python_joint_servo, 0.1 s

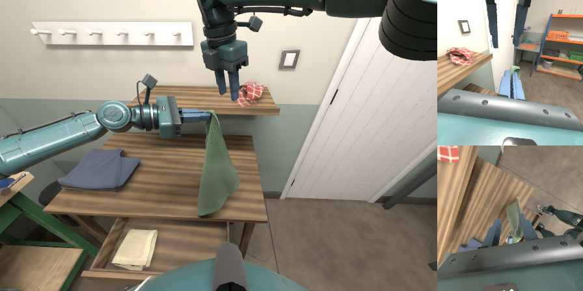R joints 127 -7 -122 51 -51 92 96, 541 0 1265, 13 -16 -98, -76 -65 1, 40. L joints 71 57 -71 112 124 -21 -55, 503 62 1214, 38 -91 -16, -92 -35 -20, 3. Torso joints 498. Base. Head 3 40. Camera 114 5 1436, 76 4 -64, 5 -100 0
right.servo_j([2.224, -0.115, -2.128, 0.892, -0.896, 1.605, 1.668])
right.gripper.move(0.040)
left.servo_j([1.236, 0.988, -1.243, 1.951, 2.164, -0.365, -0.953])
left.gripper.move(0.003)
torso.move(0.498)
base.move(0.000, 0.000, 0.000)
head.move(0.052, 0.700)

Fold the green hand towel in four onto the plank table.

right.servo_j([2.245, -0.034, -2.129, 0.989, -0.929, 1.566, 1.604])
left.servo_j([1.309, 1.003, -1.278, 1.942, 2.141, -0.421, -0.871])
left.gripper.move(0.000)
